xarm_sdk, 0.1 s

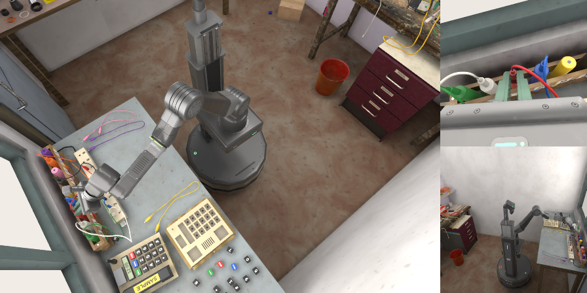R 129 -786 148, -11 -73 -67, -98 18 -2, 10. Base. Camera 617 -469 1155, -34 23 -91, 60 80 -2
arm.set_servo_cartesian([129.2, -786.3, 148.1, -177.9, -47.9, -101.7])
arm.set_gripper_position(77)
base.move(0.0, 0.0, 0.0)

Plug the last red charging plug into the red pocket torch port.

arm.set_servo_cartesian([128.6, -786.7, 140.4, -178.1, -46.0, -101.7])
arm.set_gripper_position(2)
